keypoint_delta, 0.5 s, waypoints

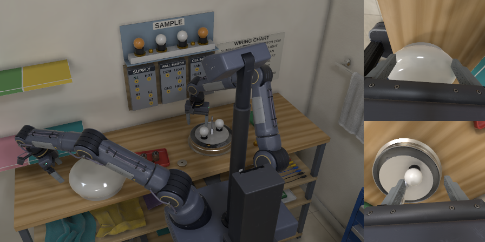R 49 1032 1420, 3 99 10, -97 0 22, 76. L -551 1049 1116, 33 94 12, -33 0 94, 110. Base. Camera 2042, -2 58 81, 100 3 0

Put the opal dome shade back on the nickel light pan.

R408505427474498588472497439 L500500500 B500500500
